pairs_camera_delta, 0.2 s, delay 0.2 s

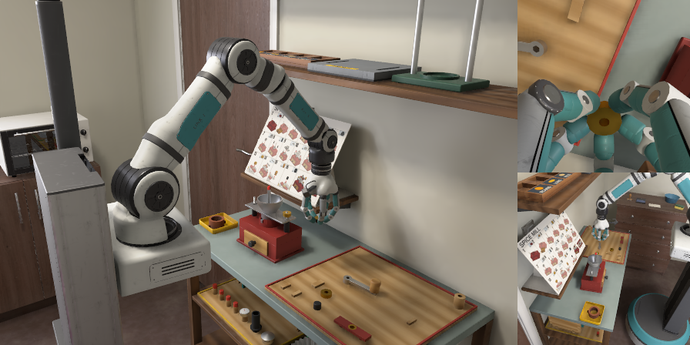R 187 140 1456, 1 94 34, -6 -34 94, 23, tips 0 -19 145, 19 -6 146, 12 16 145, -12 16 145, -18 -6 145. Camera 818, 0 -94 -34

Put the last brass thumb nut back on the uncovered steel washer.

position x=-53 y=-71 z=+38 rotation rx=-0.1 ry=-0.1 rz=+0.3 grip=-15 thumb thumb_x=+0 thumb_y=+12 thumb_z=-6 index index_x=-19 index_y=+5 index_z=-11 middle middle_x=-10 middle_y=-14 middle_z=-9 ring ring_x=+10 ring_y=-15 ring_z=-10 little little_x=+18 little_y=+6 little_z=-10
